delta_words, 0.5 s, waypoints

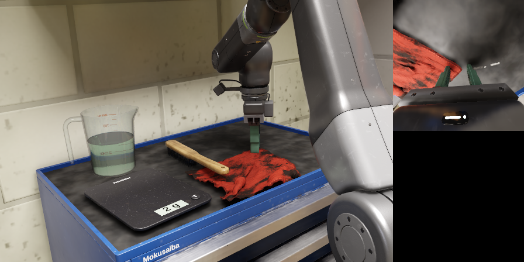R 130 323 937, 0 100 0, 18 0 98, 40. Camera 343, -2 28 96, 100 6 0

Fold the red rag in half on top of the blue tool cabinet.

R down 8 near 1 tipaway 0
